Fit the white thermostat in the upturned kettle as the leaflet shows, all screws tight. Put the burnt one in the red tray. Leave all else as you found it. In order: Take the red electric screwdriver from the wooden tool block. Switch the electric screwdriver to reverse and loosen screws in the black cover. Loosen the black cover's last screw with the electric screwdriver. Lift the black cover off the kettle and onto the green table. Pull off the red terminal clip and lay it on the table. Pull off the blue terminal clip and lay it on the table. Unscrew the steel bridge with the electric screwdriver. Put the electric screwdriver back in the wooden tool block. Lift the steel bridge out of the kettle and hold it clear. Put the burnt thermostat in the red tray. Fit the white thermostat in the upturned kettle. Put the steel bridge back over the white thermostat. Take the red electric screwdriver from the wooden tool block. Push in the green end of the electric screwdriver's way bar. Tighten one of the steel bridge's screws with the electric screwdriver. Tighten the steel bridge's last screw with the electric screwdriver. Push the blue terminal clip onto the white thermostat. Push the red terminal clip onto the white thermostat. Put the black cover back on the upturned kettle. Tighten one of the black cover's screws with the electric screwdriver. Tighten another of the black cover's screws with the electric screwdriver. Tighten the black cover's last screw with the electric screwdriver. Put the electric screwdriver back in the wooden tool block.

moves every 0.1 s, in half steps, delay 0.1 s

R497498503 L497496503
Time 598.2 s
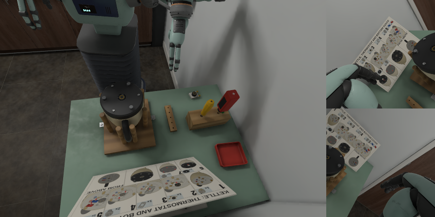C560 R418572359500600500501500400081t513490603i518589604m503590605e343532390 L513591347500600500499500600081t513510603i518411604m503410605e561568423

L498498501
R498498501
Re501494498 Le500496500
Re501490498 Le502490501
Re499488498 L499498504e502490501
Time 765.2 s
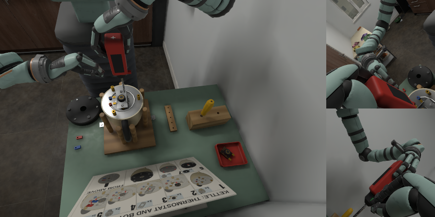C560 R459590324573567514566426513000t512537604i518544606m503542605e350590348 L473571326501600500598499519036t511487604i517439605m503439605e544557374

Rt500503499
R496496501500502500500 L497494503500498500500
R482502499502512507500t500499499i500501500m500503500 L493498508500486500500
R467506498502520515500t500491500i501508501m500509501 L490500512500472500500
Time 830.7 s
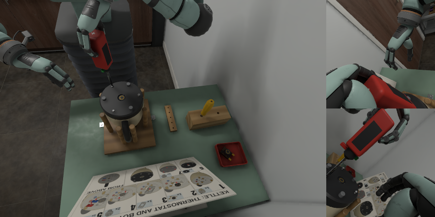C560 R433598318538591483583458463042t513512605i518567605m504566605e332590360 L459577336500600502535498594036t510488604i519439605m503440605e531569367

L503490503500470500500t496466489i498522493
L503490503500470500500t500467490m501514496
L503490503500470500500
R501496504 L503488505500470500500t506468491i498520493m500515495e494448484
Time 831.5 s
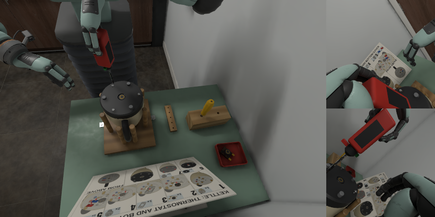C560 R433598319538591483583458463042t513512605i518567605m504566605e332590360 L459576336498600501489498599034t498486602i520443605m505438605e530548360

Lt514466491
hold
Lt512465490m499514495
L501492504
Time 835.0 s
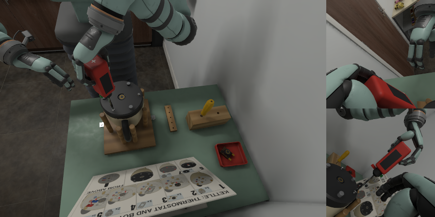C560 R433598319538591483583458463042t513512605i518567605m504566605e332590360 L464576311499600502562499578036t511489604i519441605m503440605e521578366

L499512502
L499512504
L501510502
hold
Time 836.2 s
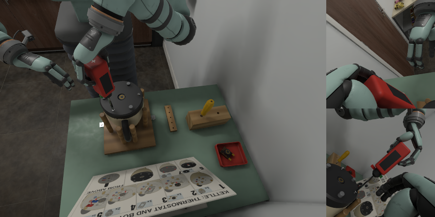C560 R433598319538591483583458463042t513512605i518567605m504566605e332590360 L464577311499600501562499578036t511489604i519441605m503441604e520579366

hold
hold
hold
hold
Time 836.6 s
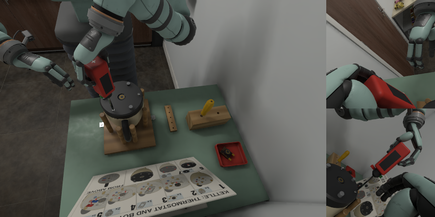C560 R433598319538591483583458463042t513512605i518567605m504566605e332590360 L464577311499600501562499578036t511489604i519441605m503441604e520579366

L502508501
hold
hold
L501508502
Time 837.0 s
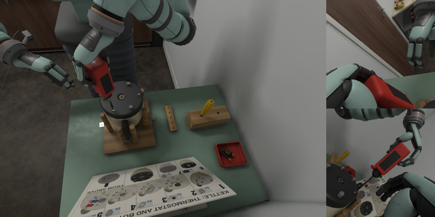C560 R433598319538591483583458463042t513512605i518567605m504566605e332590360 L464577311499600501562499578036t511489604i519441605m503441604e520579366

hold
hold
hold
L502508501
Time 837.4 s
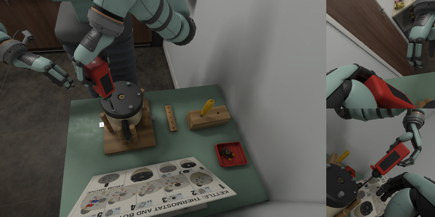C560 R433598319538591483583458463042t513512605i518567605m504566605e332590360 L464577311499600501562499578036t511489604i519441605m503441604e520579366

hold
L501508502
hold
hold
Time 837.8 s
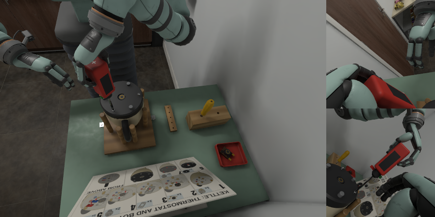C560 R433598319538591483583458463042t513512605i518567605m504566605e332590360 L464577311499600501562499578036t511489604i519441605m503441604e520580366

hold
hold
hold
hold
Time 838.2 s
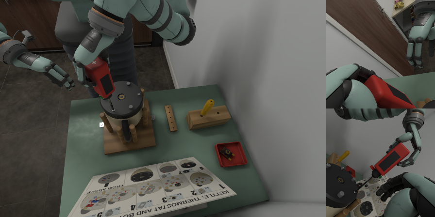C560 R433598319538591483583458463042t513512605i518567605m504566605e332590360 L464577311499600501562499578036t511489605i519441605m503441604e520580366

hold
Lt499463489m501508498
hold
Lt492463488m501505498
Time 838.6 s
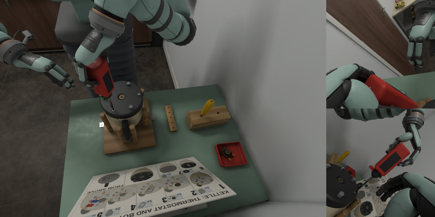C560 R433598319538591483583458463042t513512605i518567605m504566605e332590360 L464577311499600501561499579035t520490605i518440605m503444604e520580366

Lt490463488
Lt487463489i500523492
L495504503500500500500
L497498503500488500500t485463488i500524492m501505499e494506500
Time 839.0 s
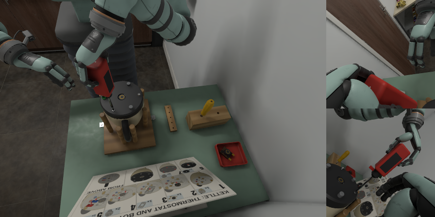C560 R433598319538591483583458463042t513512605i518567605m504566605e332590360 L465577311499600501560500580035t522489605i517439605m503444604e520580366

L498492501502476501500
L498492501502472501500t486463488
L499492502500470500500t489464488m501508497
L501490502498470499500
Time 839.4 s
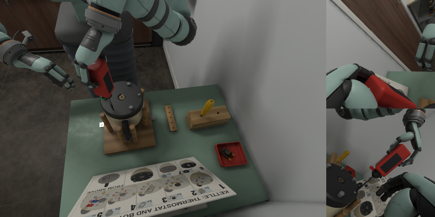C560 R433598318538591483583458463042t513512605i518567605m504566605e332590360 L464577310499600502542499591036t513488605i518439605m503441605e521579366

L503490503500470500500
L503490503500470500500e498488491
L501488502500468500500t499466489i499523492m501512496
L501488502500468500500t503466490m501513496
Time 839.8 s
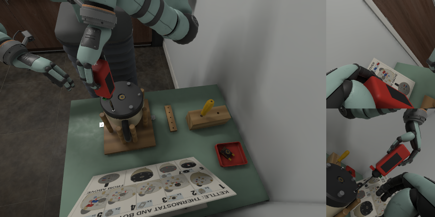C560 R433598318538591483583458463042t513512605i518567605m504566605e332590360 L464577310498600501517500598035t504487604i519440605m504438605e521576365

L503488503500468500500
L503488505500468500500t509467491i497520493m499514495
L501490504500472500500
Lt514467491e493492494
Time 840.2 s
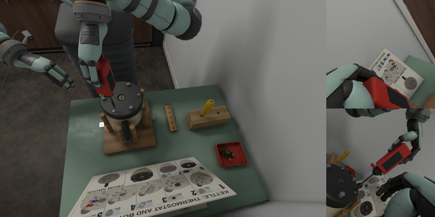C560 R433598319538591483583458463042t513512605i518567605m504566605e332590360 L465576310498600500492500600034t500487603i519442605m505438605e522570362

Lt514466491i498520493
hold
hold
hold
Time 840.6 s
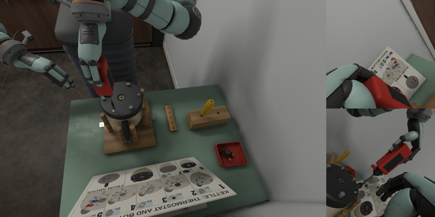C560 R433598318538591483583458463042t513512605i518567605m504566605e332590360 L465576310498600500489500599036t506488604i518441605m504439605e521569361

Lt509464489i499522492m500512496
hold
L503486505500502500500
L506474508500506500500
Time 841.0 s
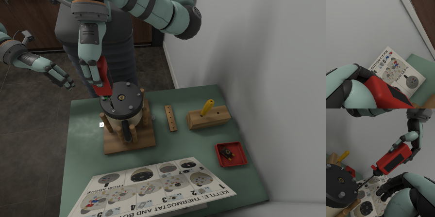C560 R433598319538591483583458463042t513512605i518567605m504566605e332590360 L465575310498600500489500599036t508488604i519441605m503440605e521569361

L516476517500516500500
L525486526500530500500
L533494531500536500500
L534496531500536500500e522538532
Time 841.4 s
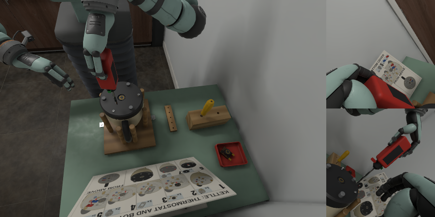C560 R433598318538591483583458463042t513512605i518567605m504566605e332590360 L469572314498600500506500600036t509489604i519441605m503440605e525570363

L533496529501536498500t508464489e518536530
L531496528502536499500e519528529
L531496530502536501500
L531496530500536500500
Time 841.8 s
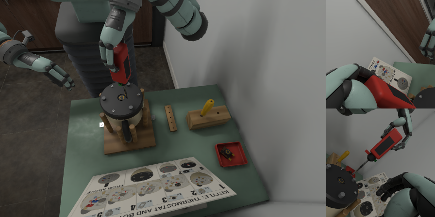C560 R433598319538591483583458463042t513512605i518567605m504566605e332590360 L476572320498600501533500594036t511489605i519441605m503440605e530577370

L531496530500536500500
L533496531501534498500
L526502525502528499500e508516521
L516510515502520501500e497522516
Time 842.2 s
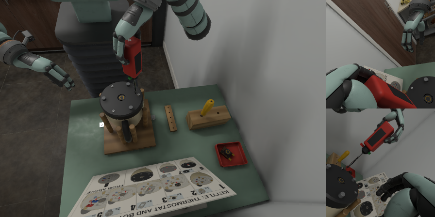C560 R433598319538591483583458463042t513512605i518567605m504566605e332590360 L483572326499600501557500582036t511489605i519441605m503440605e535581377

L506508508500510500500
hold
hold
hold
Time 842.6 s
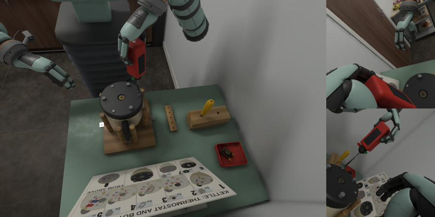C560 R433598319538591483583458463042t513512605i518567605m504566605e332590360 L485574327499600501562500578036t511489605i519441605m503440605e534584380

hold
L501496504
L499500504
L499502504
L499504502
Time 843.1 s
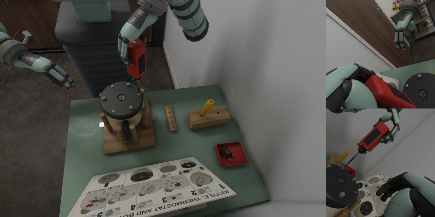C560 R433598319538591483583458463042t513512605i518567605m504566605e332590360 L485575328499600501562500578036t511489605i519441605m503440605e534584380

L499502502
hold
hold
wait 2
L499504502
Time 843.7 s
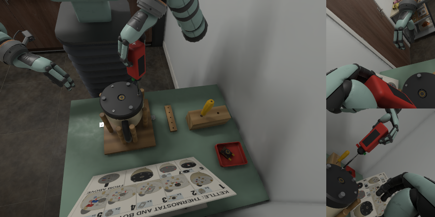C560 R433598319538591483583458463042t513512605i518567605m504566605e332590360 L485576328499600501562500578036t511489605i519441605m503440605e534585380

L499512502
L501512502
L501512502
hold
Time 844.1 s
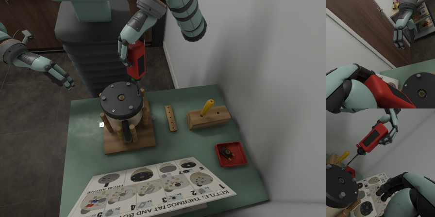C560 R433598319538591483583458463042t513512605i518567605m504566605e332590360 L484576328499600501562500578036t511489605i519441605m503441604e534586381

hold
hold
hold
hold
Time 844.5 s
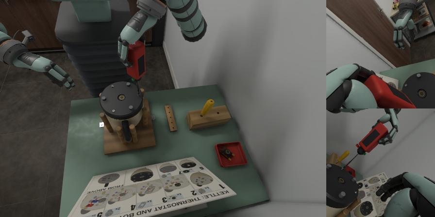C560 R433598319538591483583458463042t513512605i518567605m504566605e332590360 L484577328499600501562500578036t512489605i519441605m503441604e534586381

hold
hold
hold
hold
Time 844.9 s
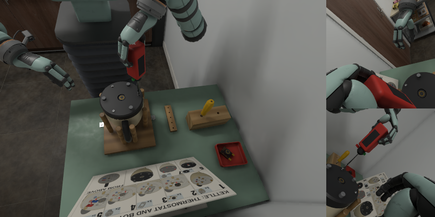C560 R433598319538591483583458463042t513512605i518567605m504566605e332590360 L484577328499600501562500578036t512489605i519441605m503441604e534586381

L502510501
hold
L501510502
hold
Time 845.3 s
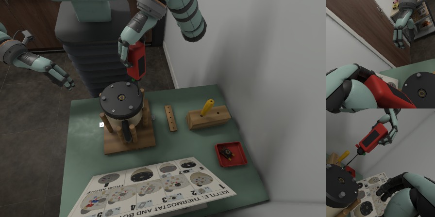C560 R433598319538591483583458463042t513512605i518567605m504566605e332590360 L485577328499600501562500578036t512489605i519441605m503441604e534586381

hold
hold
L499510502
hold
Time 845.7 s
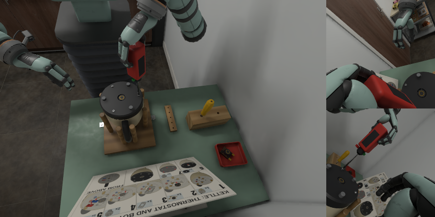C560 R433598319538591483583458463042t513512605i518567605m504566605e332590360 L485577328499600501562500578036t512489605i519441605m503441604e534586381

hold
hold
hold
hold
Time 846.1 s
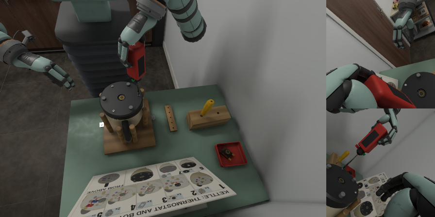C560 R433598319538591483583458463042t513512605i518567605m504566605e332590360 L484577328499600501562500578036t512489605i519441605m503441604e533587381

hold
L501508502t504463489i498521493
L501508502
Lt498463488m501508497
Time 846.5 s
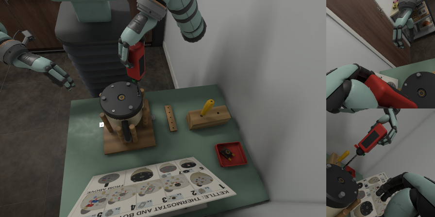C560 R433598319538591483583458463042t513512605i518567605m504566605e332590360 L485577328499600501562500579035t518489605i518440605m503443604e533587381

hold
Lt490463488i501523492m501506498
hold
Lt486464488
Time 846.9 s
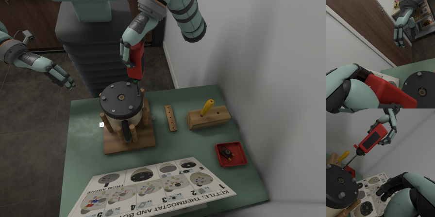C560 R433598319538591483583458463042t513512605i518567605m504566605e332590360 L485578328499600500561500579034t524488604i516439605m503444603e534587381

Lt484464488
hold
Lt483464488
Lt482464487
hold
L498506501502504501500
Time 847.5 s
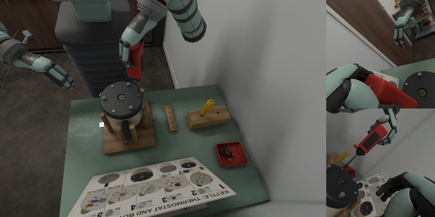C560 R433598319538591483583458463042t513512605i518567605m504566605e332590360 L485578328499600500560500580034t522488604i516439605m503444604e534587381

L499500502502494501500
L499494502502482501500t482464487e504496499
L499492502500474500500
L499492502500472500500
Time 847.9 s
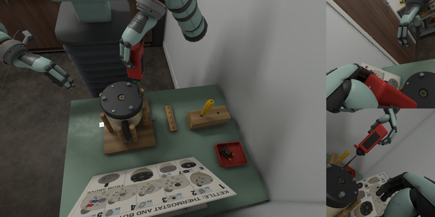C560 R433598319538591483583458463042t513512605i518567605m504566605e332590360 L485577328498600501552500585035t518489604i517439605m503442604e534586381

L500492500500472500500
L502492501500470500500t489465488m501510497e511480493
L503490503500470500500e511478493
L503490503501470498500t494466489i499523493m501513496
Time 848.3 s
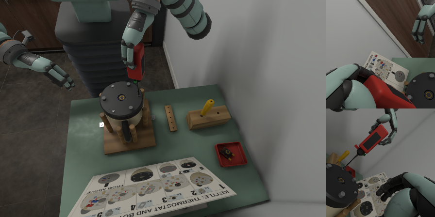C560 R433598319538591483583458463042t513512605i518567605m504566605e332590360 L485577327498600501528500596036t508488604i518439605m503439605e537582381

L501490502501470498500t497467490
L501488504500470500500t501467490i498521493
L503488505500470500500
L503488505502470501500t508467491i498518494e511458484
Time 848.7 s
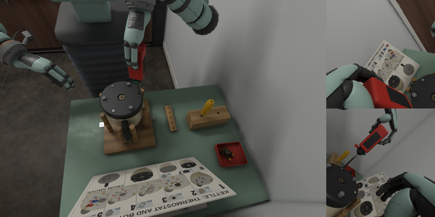C560 R433598318538591483583458463042t513512605i518567605m504566605e332590360 L485577327498600500503500600034t500487603i519442605m505439605e541575379

L501490504502482499500e504474487
Lt516468493m499514495e500492494
Lt517467493
Lt517467492
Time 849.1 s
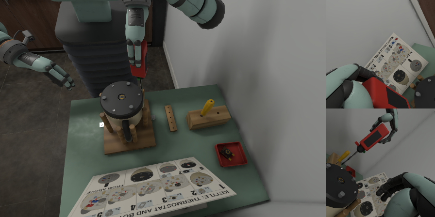C560 R433598319538591483583458463042t513512605i518567605m504566605e332590360 L486576327499600500489500599033t496487602i519443605m505439605e542569377

Lt516466491i498518493
hold
Lt512464490m499513495
hold
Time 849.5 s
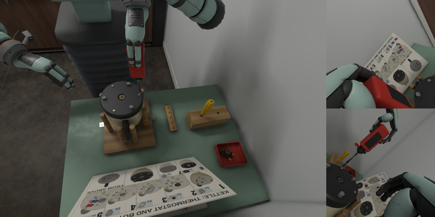C560 R433598319538591483583458463042t513512605i518567605m504566605e332590360 L486576327499600500489500599036t506489604i519441605m505440605e542569377

L497496503
hold
hold
hold
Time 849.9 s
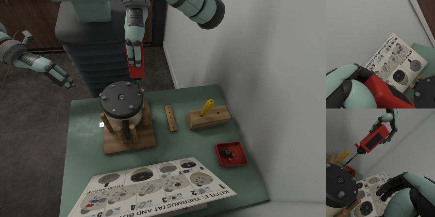C560 R433598319538591483583458463042t513512605i518567605m504566605e332590360 L485576327499600500489500599036t510489604i519440605m504440605e542569377

L506482500t507464489i498521493
L516470494
L545476482
L574486468500498500500
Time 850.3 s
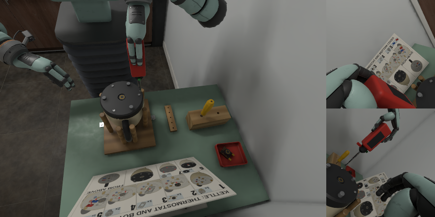C560 R433598319538591483583458463042t513512605i518567605m504566605e332590360 L487573326499600500489499599036t511489605i518440605m504440605e543567377

L588496466e504540528
L590504471498498499500e498548529
L590512477e499544531
L591516483500498500500e499538531
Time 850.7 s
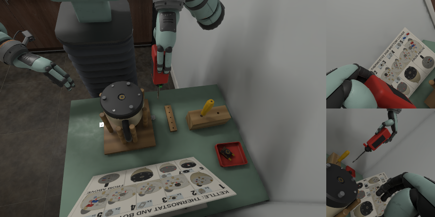C560 R433598319538591483583458463042t513512605i518567605m504566605e332590360 L505573319498600500488499599036t512489605i517440605m504441605e545574383

L590520485501496498500e498534529
L592522486e497530524
L592522486499498498500
L589522487
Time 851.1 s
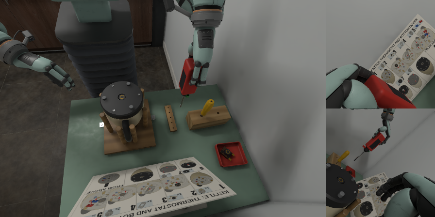C560 R433598319538591483583458463042t513512605i518567605m504566605e332590360 L526578315498600501486499599036t512489605i517440605m504441605e545582389

L589520487
L589522487498496499500e498506506
L588524491e499504504
L584524500e504500507
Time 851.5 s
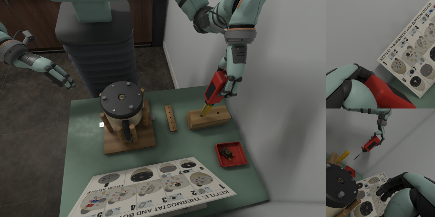C560 R433598319538591483583458463042t513512605i518567605m504566605e332590360 L546584311497600500485499599036t512489605i517440605m504441605e545584392

L578528517501498498500
L572534532
L568538545499498498500
L562540552
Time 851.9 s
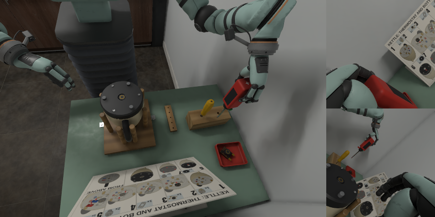C560 R433598318538591483583458463042t513512605i518567605m504566605e332590360 L565592314497600501484499599036t512489605i517440605m504441605e547585397

L549542552501498498500t503464489i500522492m500511496
L531542549
L512538543e489528536
L499534537
